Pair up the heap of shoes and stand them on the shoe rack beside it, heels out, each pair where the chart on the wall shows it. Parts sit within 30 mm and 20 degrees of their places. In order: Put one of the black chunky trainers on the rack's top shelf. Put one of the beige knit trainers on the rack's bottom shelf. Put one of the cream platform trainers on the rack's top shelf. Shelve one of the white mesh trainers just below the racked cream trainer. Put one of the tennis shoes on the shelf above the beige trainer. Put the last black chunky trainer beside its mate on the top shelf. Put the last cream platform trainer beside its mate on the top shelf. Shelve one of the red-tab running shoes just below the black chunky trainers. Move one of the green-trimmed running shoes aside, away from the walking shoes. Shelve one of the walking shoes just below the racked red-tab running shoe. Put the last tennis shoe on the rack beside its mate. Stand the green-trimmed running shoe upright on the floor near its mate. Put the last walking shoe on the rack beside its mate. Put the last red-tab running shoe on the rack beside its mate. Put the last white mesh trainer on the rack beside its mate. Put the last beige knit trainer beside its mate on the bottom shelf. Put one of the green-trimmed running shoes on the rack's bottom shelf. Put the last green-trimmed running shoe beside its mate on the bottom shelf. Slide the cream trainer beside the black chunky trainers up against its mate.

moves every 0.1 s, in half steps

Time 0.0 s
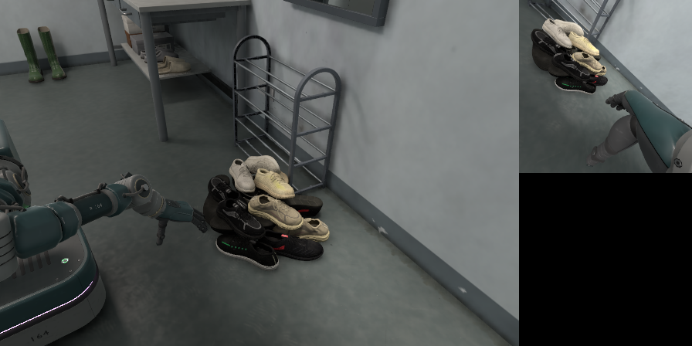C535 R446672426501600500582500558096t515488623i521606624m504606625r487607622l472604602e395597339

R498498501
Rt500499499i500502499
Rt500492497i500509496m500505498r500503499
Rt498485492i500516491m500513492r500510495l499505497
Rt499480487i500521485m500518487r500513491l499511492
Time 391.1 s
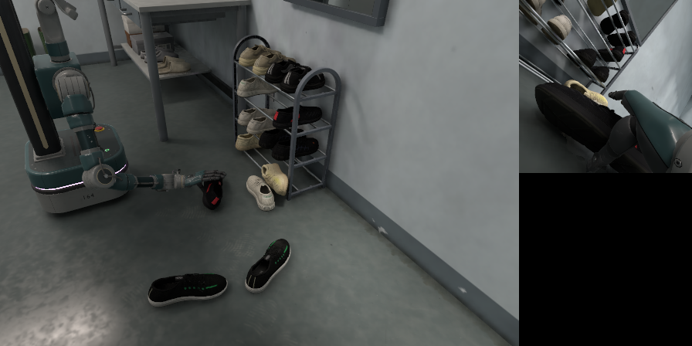C535 R452747582581559499559420508096t513482620i524622616m503630619r483626614l467615594e345701529

R465492498
R452488498
R448482499e471492474
R443478500
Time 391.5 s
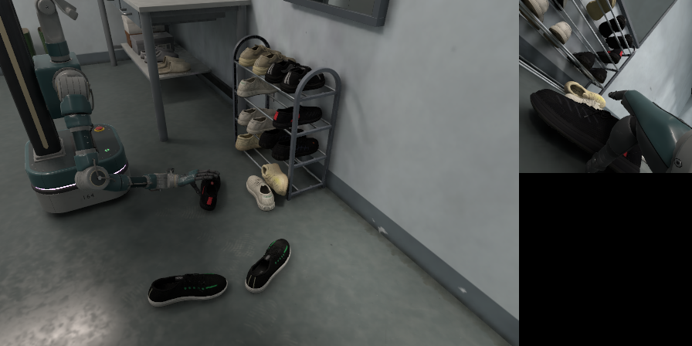C535 R443746581581559499559420508096t514480620i524622616m503630619r483626614l467615594e339700525

R444470501
R454456501504498502500r501501499
R479442499511496507500i500504497m501501499
R533436486524490520500r502501499
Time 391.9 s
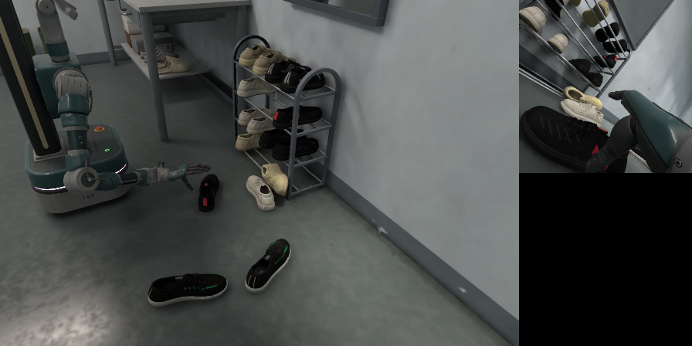C535 R433737582579561503561421506096t514480620i524622616m503630619r484627613l467615594e333696518

R586440469538484531500i500505497e562442440
R608448446543482534500
R606460427543482534500
R596474409542482536500
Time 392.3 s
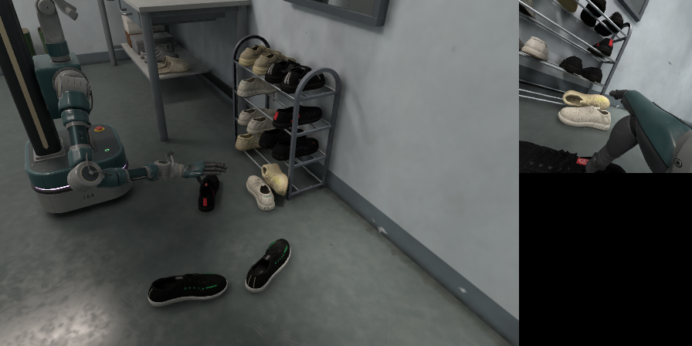C535 R450728575564572527575434495096t514480620i524626614m504631619r485627613l467615595e346682505

R590486399542482536500
R576500390543482537500
R556514391547482539500e522512521
R523530404547480539500e525526534
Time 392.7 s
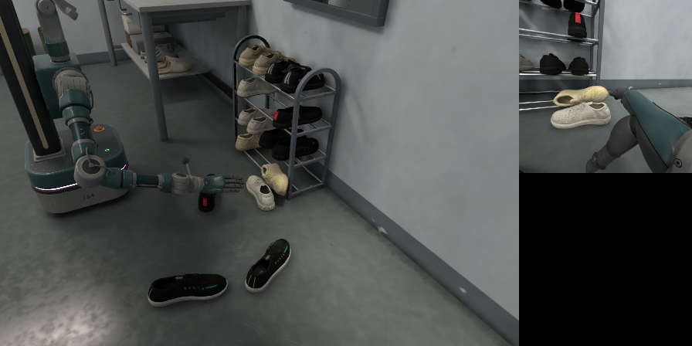C535 R467726555539572558591459490096t514480620i524626613m504631618r485627613l467615594e353676503

R493540428546480538500e531528539
R457554460543482537500e519528536
R434554489539484533500e502532532
R425550509530488525500e485532523
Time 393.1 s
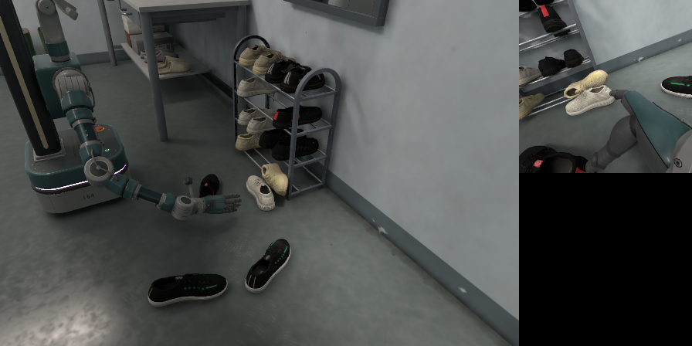C535 R460735542509552585599490495096t514480620i524626613m504631618r485627613l467615594e357682510

R434540517522490518500
R459522513
R484508505503498503500
hold
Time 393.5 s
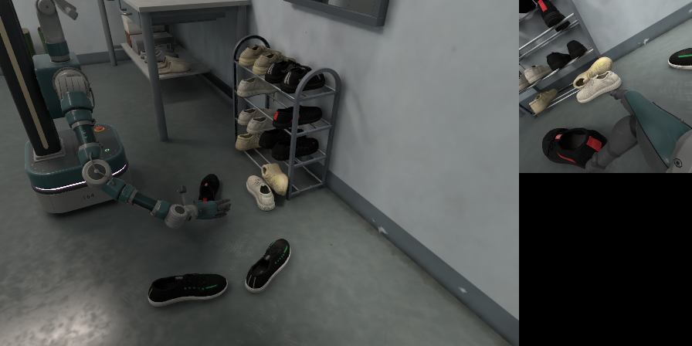C535 R451741545502544590600499499096t514480620i524626613m504631618r485627613l467615594e354685512

hold
hold
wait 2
R502498499
hold
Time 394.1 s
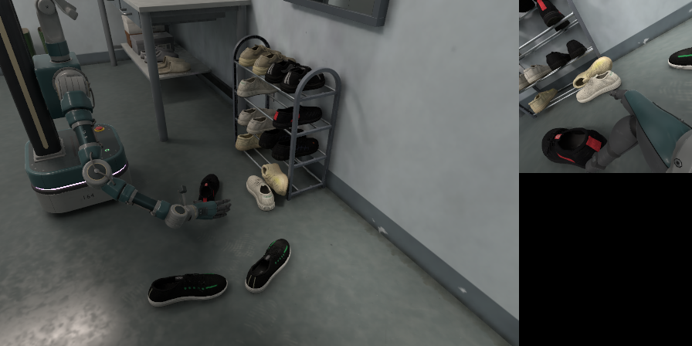C535 R451741545502544590600499499096t514480620i524626613m504631618r485627613l467615594e354685512

R500498500
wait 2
R483510524502498499500t501507503i497480510m500475507r503480509l505495504
R468522546502496496500t501511504i497479511m500474507l505490508
R467526552t501506502i498485507m500482504r502486505l503498501
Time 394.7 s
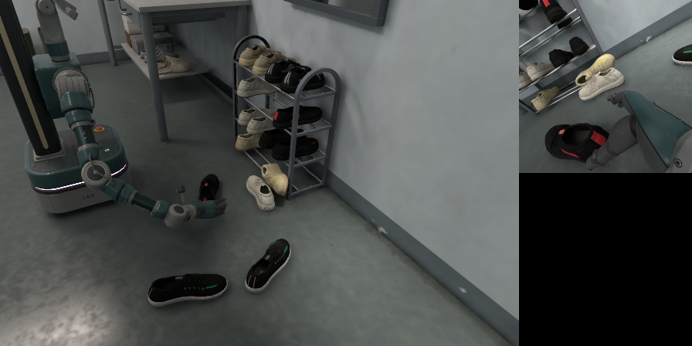C535 R448744550501544590600498500096t514486622i522609623m504611625r487611620l471610599e351687513

R478518543500498497500r500496501l501495503
R485516535l500497502
R490512529t500499500
R493510526
